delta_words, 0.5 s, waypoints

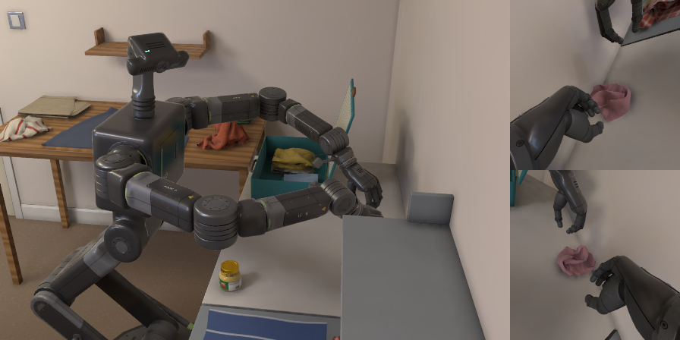R 286 808 1232, 11 99 8, 79 -14 59, 26, tips 15 26 124, 21 67 125, 4 67 125, -13 68 121, -28 70 109. L 322 835 1444, 13 99 -1, -68 10 72, 17, tips 15 -32 123, 21 -63 125, 4 -65 125, -12 -67 121, -28 -69 109. Base. Camera 951, 0 44 90, 100 0 0

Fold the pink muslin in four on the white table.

R right 0 tipaway 0t500500500i500500500m500501500r500501501l500500500 L right 59 down 72 near 47 tipaway 9 cw 19 tipright 3 open 6t499505501i500497500m500499500r500500500l500500500 B500500500
